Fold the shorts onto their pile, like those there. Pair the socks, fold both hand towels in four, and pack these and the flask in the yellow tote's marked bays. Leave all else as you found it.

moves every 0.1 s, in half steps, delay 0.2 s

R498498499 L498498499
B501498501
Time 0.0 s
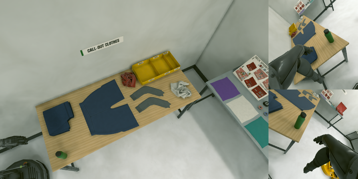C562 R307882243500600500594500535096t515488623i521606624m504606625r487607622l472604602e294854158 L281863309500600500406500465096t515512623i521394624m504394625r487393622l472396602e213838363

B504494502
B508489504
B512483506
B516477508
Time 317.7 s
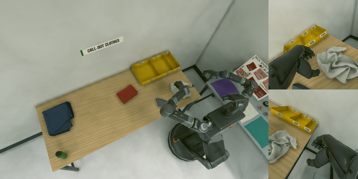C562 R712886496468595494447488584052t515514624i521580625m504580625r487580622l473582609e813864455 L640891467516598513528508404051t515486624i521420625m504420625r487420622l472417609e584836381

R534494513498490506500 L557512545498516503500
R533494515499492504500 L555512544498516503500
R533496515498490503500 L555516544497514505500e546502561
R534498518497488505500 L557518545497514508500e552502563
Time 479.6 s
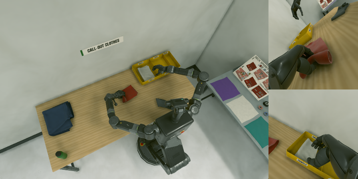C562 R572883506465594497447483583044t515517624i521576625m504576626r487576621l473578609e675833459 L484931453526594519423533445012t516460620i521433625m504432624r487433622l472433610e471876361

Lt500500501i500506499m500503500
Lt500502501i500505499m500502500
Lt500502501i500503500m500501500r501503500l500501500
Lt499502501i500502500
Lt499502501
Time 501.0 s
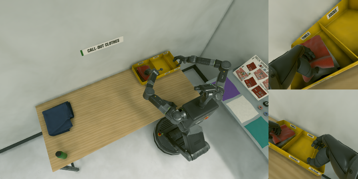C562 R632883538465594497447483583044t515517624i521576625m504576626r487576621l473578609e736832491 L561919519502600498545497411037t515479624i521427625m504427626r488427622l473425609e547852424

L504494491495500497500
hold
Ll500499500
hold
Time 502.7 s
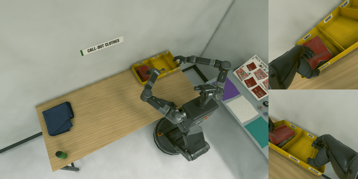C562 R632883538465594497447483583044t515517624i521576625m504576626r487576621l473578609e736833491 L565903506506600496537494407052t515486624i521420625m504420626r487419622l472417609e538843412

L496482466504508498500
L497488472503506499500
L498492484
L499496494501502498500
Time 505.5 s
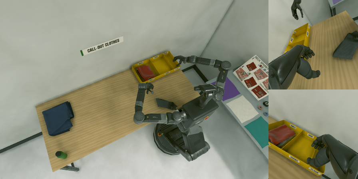C562 R632883538465594497447483583044t515517624i521576625m504576626r487576621l473578609e736832492 L556894453508599493433500426059t515490624i521417625m504416626r487416622l473414609e524850363

L500496486
L499498494500504500500
L501498498
hold
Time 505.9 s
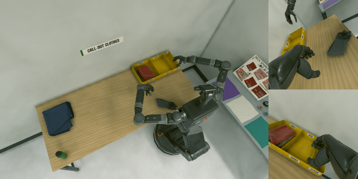C562 R632883538465594497447483583044t515517624i521576625m504576626r487576621l473578609e736832492 L555894448507599492426500433059t515490624i521417625m504416626r487416622l473414609e524851362

hold
hold
Le500492500
L503498499
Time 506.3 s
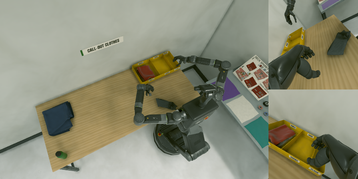C562 R632883538465594497447483583044t515517624i521576625m504576626r487576621l473578609e736833492 L556894448507599492426500433059t515490624i521417625m504416626r487416622l473414609e524851362

hold
hold
hold
L508498496501504498500
L517500492501510498500i500499500l500499500
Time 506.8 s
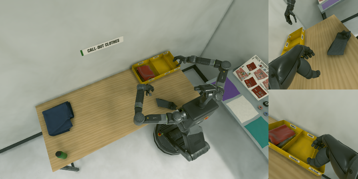C562 R632883538465594497447483583044t515517624i521576625m504576626r487576621l473578609e736832492 L556894448507599492425500433059t515490624i521417625m504416626r487416622l473414609e524850362

L525502488502518497500
L532504485503522495500
L535506483505526496500
L537510484505530496500t500501500r500499500
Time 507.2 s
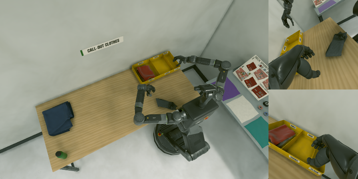C562 R632883538465594497447483583044t515517624i521576625m504576626r487576621l473578609e736832492 L561895446509599493417504444060t515490624i521416625m504416626r487415622l473413609e524851362

L537514484506532494500
L535518483506530494500
L533522483503528495500
L530524484503530495500
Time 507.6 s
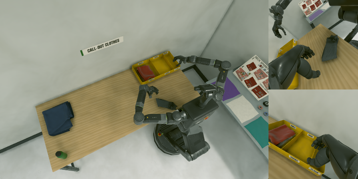C562 R632883538465594497447483583044t515517624i521576625m504576626r487576621l473578609e736832492 L568898443511599495408508462060t515491624i521416625m504416626r487415622l473413609e524853364

L530526484506530494500
L529528486506530494500i500499500m500499500
L528530487505530496500e500506522
L528534487503530495500
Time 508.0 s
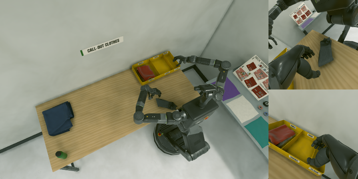C562 R632883538465594497447483583044t515517624i521576625m504576626r487576621l473578609e736832492 L575905440514599496402513486061t515491624i521415625m504415626r487415622l473413609e524856367

L525534488506530494500
L523536487506530494500
L522536488505528496500
L522538488503526495500
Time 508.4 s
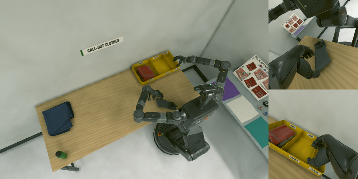C562 R632883538465594497447483583044t515517624i521576625m504576626r487576621l473578609e736833492 L580913438516599497402517508061t515491624i521415625m504415626r487415622l473413609e524859372

L518540491502518497500
L516542491
L510538492
L509530494
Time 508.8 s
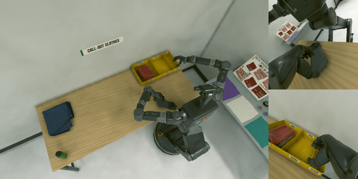C562 R632883538465594497447483583044t515517624i521576625m504576626r487576621l473578609e736833492 L583921436518598496403518519061t515491624i521415625m504415626r487415622l473413609e525863376

L505516496
hold
hold
hold
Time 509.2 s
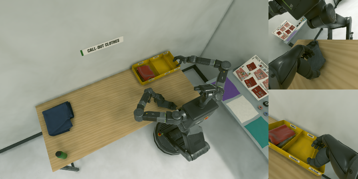C562 R632883538465594497447483583044t515517624i521576625m504576626r487576621l473578609e736833492 L584925435518598496403518519061t515491624i521415625m504415626r487415622l473413609e525865376

hold
L500502500
L500508500
L501514498
L501516498
L501518498e501500503
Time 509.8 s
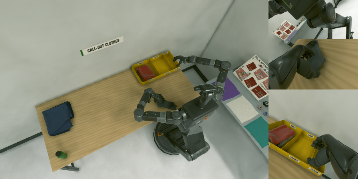C562 R632883538465594497447483583044t515517624i521576625m504576626r487576621l473578609e736833492 L584927436518598496403518519061t515491624i521415625m504415626r487415622l473413609e525866377

L501518498
L499514497
L499510497
L501508498
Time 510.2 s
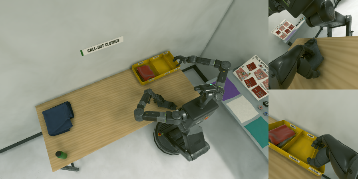C562 R632883538465594497447483583044t515517624i521576625m504576626r487576621l473578609e736832492 L584930436518598496403518519061t515491624i521415625m504415626r487415622l473413609e526866377

hold
Lt500501500
hold
Lt500502500
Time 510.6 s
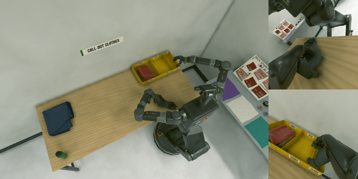C562 R632883538465594497447483583044t515517624i521576625m504576626r487576621l473578609e736832492 L584931436517599497403517519060t515490624i521415625m504415626r487415622l473413609e526866378

Lt500500501i500501500m500501500r500501500
Li500502500m500502500l500501500
L503506495t500499500i500501500m500501500
L503506495499500494500t500498500i500501500r500505500l500506500
L505506496t500489499i500505500m500502499r500506500
L506508494499500494500t501477497i499511499m500506499
L509508494498500492500t502465493i499517498m500509498l500502500
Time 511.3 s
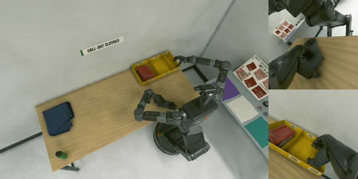C562 R632883538465594497447483583044t515517624i521576625m504576626r487576621l473578609e736833492 L585930436518598496403518518059t515491624i521418625m504417625r487419622l473418610e526867378

L508504496t502470492i500516497m500511498r500505500l500505500
L504498498499500494500t499513503i501496501m500502501r500502500l500502500
L504498498499500494500t498524506i501490502m500499502r500501500
L504498498499500494500i500492502m500501502r500502500l500502500
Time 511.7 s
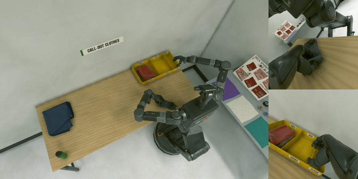C562 R632883538465594497447483583044t515517624i521576625m504576626r487576621l473578609e736832492 L586931435522598495404522518018t516462620i521432624m504427624r487424622l473422610e526868378

L504500498499500494500i500497501m500501501r500502500l500502500
L504502498499500494500t499507501i500501500m500501500r500501500l500499500
L502504497499500494500t499501501m500501500r500504500l500504500
L502506497500500493500t500494499i500505499m500503499r500506500l500506500
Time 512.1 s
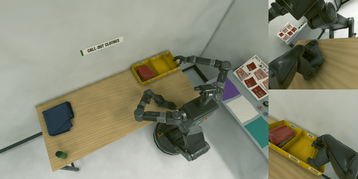C562 R632883538465594497447483583044t515517624i521576625m504576626r487576621l473578609e736832492 L587931435526596495405526518037t516477624i521424626m504427626r487425622l472423610e526869378

L504506498498500492500t501484496i499510498m500505498
L507506497498500492500t502473492i499515497m500508498r500503500l500503500
L507502497498500492500t503469487i499517495m501510497r500502500l500503500
L505498496498500492500t502480492m501509498r500504500l500504500
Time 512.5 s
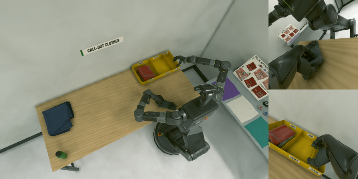C562 R632883538465594497447483583044t515517624i521576625m504576626r487576621l473578609e736833492 L588932435531595494407532518007t517457619i520436623m504433624r487432622l472429610e526870378

L502498497500500493500t500493498i500508498m500505499r500505500l500505500
L501498498t500500501i500505500m500503501
Lt499504502i501503500m500502500r500503500l500503500
Lt499505503i501502500m500502500r500503500l500503500
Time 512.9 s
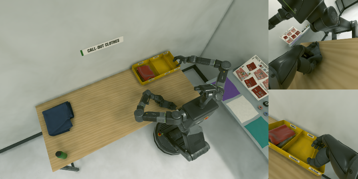C562 R632883538465594497447483583044t515517624i521576625m504576626r487576621l473578609e736832491 L588931435535593493408536517005t517456620i520436624m504436624r487436622l472435610e527871377

Lt499506503i500501500m500501500r500503500l500503500
Lt499505502i500499500
Lr500502500l500502500
Lt500503501i500499501
Lt500503501m500500501
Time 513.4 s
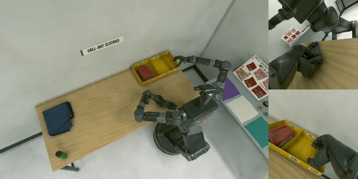C562 R632883538465594497447483583044t515517624i521576625m504576626r487576621l473578609e736832492 L588931435535593493408536517013t516464623i521436625m504437625r487440622l472439610e527871377

Li500499501
L501500498
L504502498499500497500t499504501m500499500r500498500l500498500
L504504498498500492500i500501500m499500500r500497500l500497500
L507506497498500489500t499504501i500502500r500497500l500496500
L508508496498500489500t499501501i500504500m500503500r500501500l501500500
L509508497496500488500t500495499i500504499m501502499r500504500l501504500
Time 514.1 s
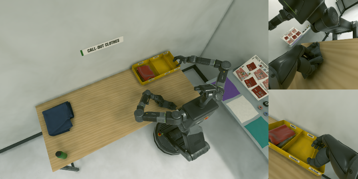C562 R632883538465594497447483583044t515517624i521576625m504576626r487576621l473578609e736832492 L589931435539592493410540517013t516465623i521436625m503437625r487438622l472436610e527872377

L509508497497500486500t502483494i500510497m501505498r500505500
L507506497499500490500t504472486i499516493m500509496l500504500
L505502496499502494500t504469483i499518492m500510496
Li499518492r500501500
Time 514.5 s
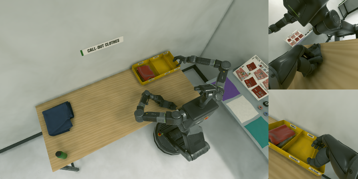C562 R632883538465594497447483583044t515517624i521576625m504576626r487576621l473578609e736833492 L590932435546588491413547516004t516459622i521440625m504440624r487442622l473440610e528875378

L502500497500500500500
Lt504471483i499519492m501510496r500501500l500501500
Li499520492r500502500
Lt505470483i500520492
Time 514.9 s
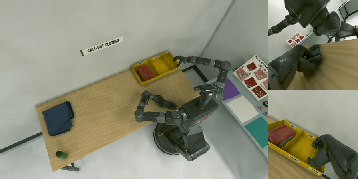C562 R632883538465594497447483583044t515517624i521576625m504576626r487576621l473578609e736832492 L591932434547588491414548516002t516457622i520440624m504440624r487443622l473441610e528875378

Lm500511496
Lt505470483i501521492l500501500
hold
Lt504470483m501512495r500502500l500501500
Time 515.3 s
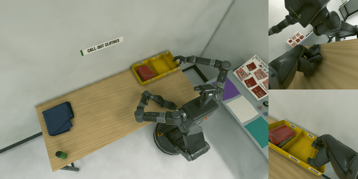C562 R632883538465594497447483583044t515517624i521576625m504576626r487576621l473578609e736832492 L591932434547588491414548516002t516457622i522440625m503440625r487444622l472443610e528875378

L501500498t504469483i497521491l500501500
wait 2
Lt504469482i497522491l500501500
Lr500502499
L501496498
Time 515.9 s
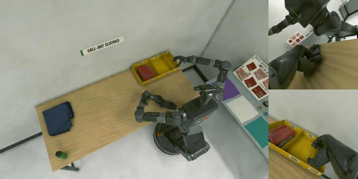C562 R632883538465594497447483583044t515517624i521576625m504576626r487576621l473578609e736832492 L591932434547588491414548517001t515456622i517439625m503441625r487445622l472444610e528875378

L502488497501500506500m501512495
L504476498502500508500
L504464498502500511500e492472494
L506454499503500514500e491464496
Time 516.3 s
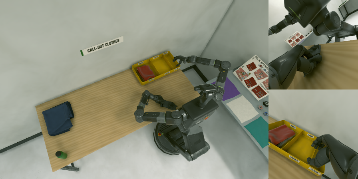C562 R632883538465594497447483583044t515517624i521576625m504576626r487576621l473578609e736832492 L591930434544589491412545517001t515456622i515439625m503441625r487446622l472445610e527874377

L508448498503500517500i504523491
L508446498502498518500
L509444501502496516500
L512444503502496511500
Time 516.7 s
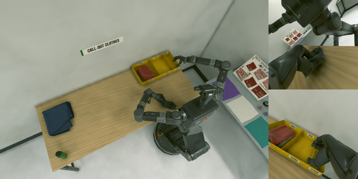C562 R632883538465594497447483583044t515517624i521576625m504576626r487576621l473578609e736832492 L592920434534594493408534517001t515457622i515439625m503442625r487446622l472445610e526866376

L516446506502496511500
L517448507502496511500
L517446507502496511500t505468482i504523490e498468511
L514448507502494511500
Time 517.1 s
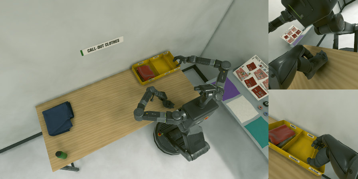C562 R632883538465594497447483583044t515517624i521576625m504576626r487576621l473578609e736833492 L594909436525597496405526515001t515457622i516439625m503442625r487446622l472445610e525861377

L513450509500490507500
L508452513501486503500m501512495r500501500l500501500
L503452517501484503500
L501452520501482503500i504524490
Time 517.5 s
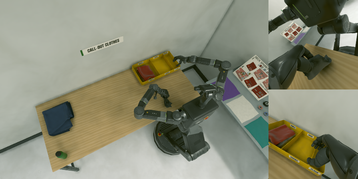C562 R632883538465594497447483583044t515517624i521576625m504576626r487576621l473578609e736833492 L597897439520598498402520507001t515457622i516439625m503442625r487447622l472445610e525856379

L499452526501482503500
L496454528502484501500t506468481
L494460527500484500500e501476506
L495466526499486502500
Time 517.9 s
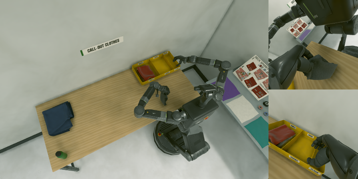C562 R632883538465594497447483583044t515517624i521576625m504576626r487576621l473578609e736833492 L596888444519598501402519495001t514457622i516439625m503442625r487447622l472446610e525852380

L496472521501490503500
L496480514502494501500
L498488506500496500500
hold
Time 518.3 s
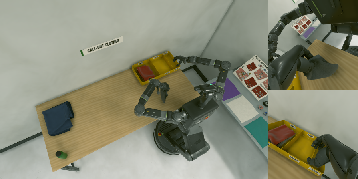C562 R632883538465594497447483583044t515517624i521576625m504576626r487576621l473578609e736833492 L595883449518598502402518488001t515457622i516439625m503442625r487447622l472446610e525848381

hold
hold
hold
L499500497
